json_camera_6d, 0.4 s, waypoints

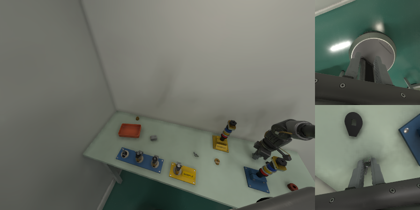R 614 321 741, 0 74 67, -67 50 -55, 16. L -283 542 489, 0 74 67, 74 -45 50, 30. Base. Camera 749, 0 -74 -67
{"right": {"position": [0.614, 0.321, 0.741], "rotation": [0.741, 0.449, -0.500, -0.672, 0.496, -0.550], "gripper": 0.016}, "left": {"position": [-0.283, 0.542, 0.489], "rotation": [-0.669, -0.498, 0.552, 0.743, -0.448, 0.497], "gripper": 0.030}, "base": [0.000, 0.000, 0.000]}

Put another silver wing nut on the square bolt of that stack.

{"right": {"position": [0.602, 0.306, 0.725], "rotation": [0.822, 0.381, -0.423, -0.569, 0.551, -0.610], "gripper": 0.000}, "left": {"position": [-0.283, 0.542, 0.489], "rotation": [-0.669, -0.498, 0.552, 0.743, -0.448, 0.497], "gripper": 0.030}, "base": [0.000, 0.000, 0.000]}
